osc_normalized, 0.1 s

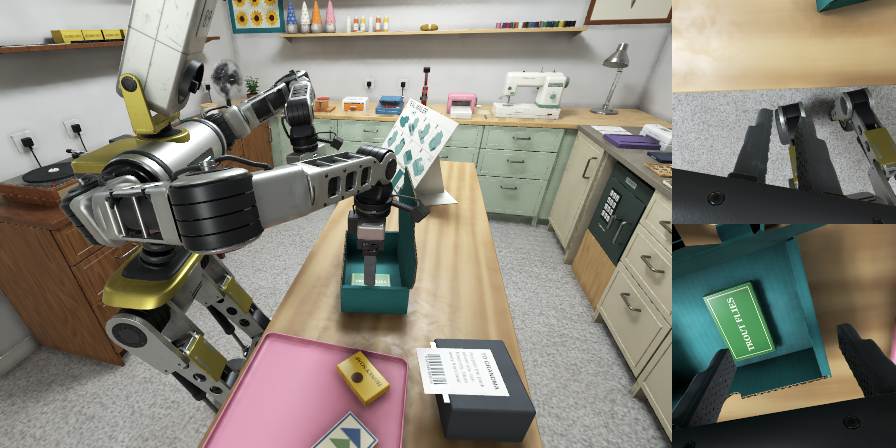R 480 -123 105, 0 0 -100, -6 -100 0, 83. L 330 131 136, 12 -6 -99, -42 -91 0, 20. Base. Camera 465 -660 514, -9 86 -51, 100 9 -2

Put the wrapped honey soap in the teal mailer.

[-0.016, -0.159, 0.009, -0.005, 0.002, -0.067, -0.51, 0.000, 0.000, 0.000, 0.000, 0.000, 0.000, 0.64, 0.000, 0.000, 0.000]
